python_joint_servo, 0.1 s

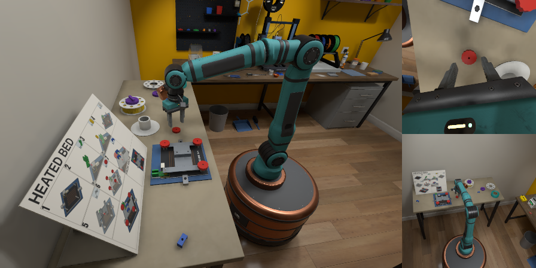R joints -18 0 106 0 74 61, 620 182 56, 0 0 -100, 68 73 0, 55. Camera 424 906 563, 8 -79 -61, -99 -14 6
arm.servo_j([-0.314, -0.002, 1.842, 0.000, 1.297, 1.063])
arm.gripper.move(0.055)

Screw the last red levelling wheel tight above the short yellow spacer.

arm.servo_j([-0.314, 0.001, 1.853, 0.000, 1.284, 1.063])
